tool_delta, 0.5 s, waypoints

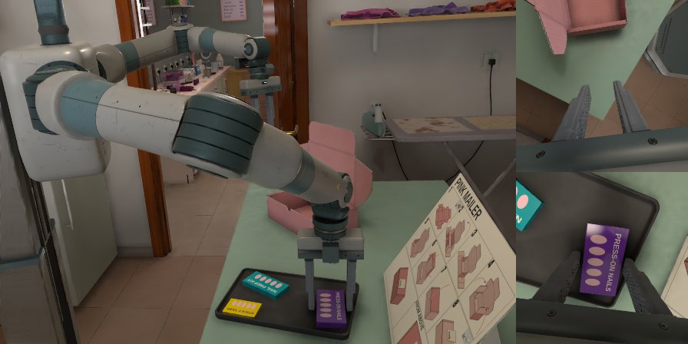R 121 583 804, 0 100 1, 99 0 -13, 68. L 4 360 1442, 5 99 -9, -85 0 -52, 36. Base. Camera 610, -2 33 94, 100 6 0

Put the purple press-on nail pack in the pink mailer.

R499500500500500500494 L500500500 B500500500
